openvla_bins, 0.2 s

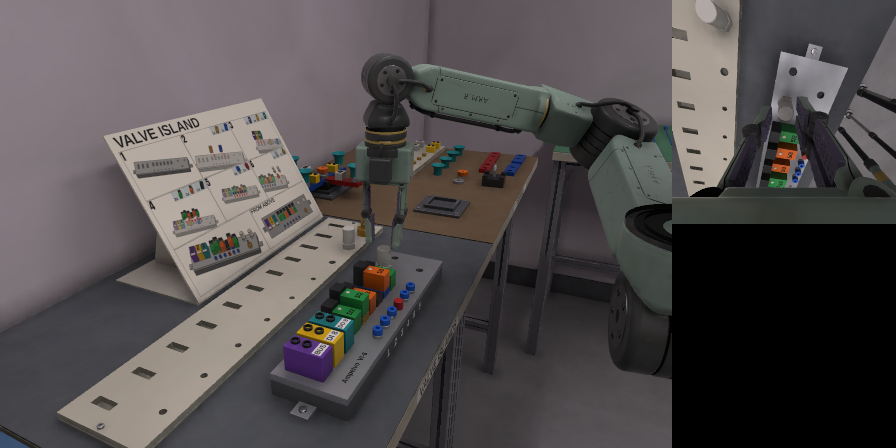R 78 14 820, 2 93 38, 97 8 -25, 31. Base. Camera 425, -2 -92 -38

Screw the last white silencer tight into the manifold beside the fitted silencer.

120 116 143 128 54 97 76 128 128 128
